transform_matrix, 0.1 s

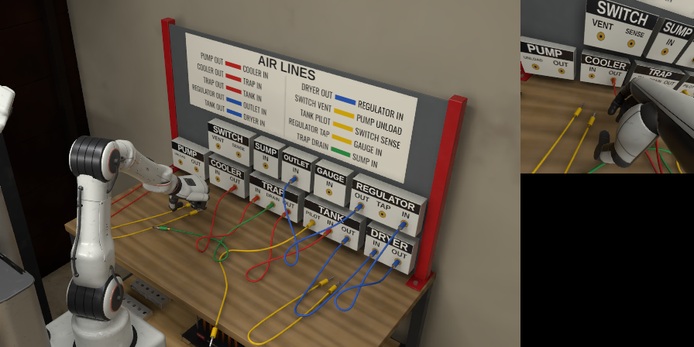R 627 244 87, 17 33 -93, 95 -32 6, 23, tips 24 36 155, 24 97 157, 9 62 105, -14 57 94, -31 56 84. Base. Camera -510 -989 1251, 66 53 -53, 62 -78 0
matrix: 0.273 0.947 0.169 0.627 0.890 -0.316 0.330 0.244 0.366 0.060 -0.929 0.087; gripper: 0.023; thumb: 0.024 0.036 0.155; index: 0.024 0.097 0.157; middle: 0.009 0.062 0.105; ring: -0.014 0.057 0.094; little: -0.031 0.056 0.084
base: 0.000 0.000 0.000

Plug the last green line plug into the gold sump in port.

matrix: 0.134 0.986 0.097 0.606 0.911 -0.161 0.380 0.250 0.391 0.037 -0.920 0.082; thumb: 0.024 0.035 0.155; little: -0.030 0.056 0.084
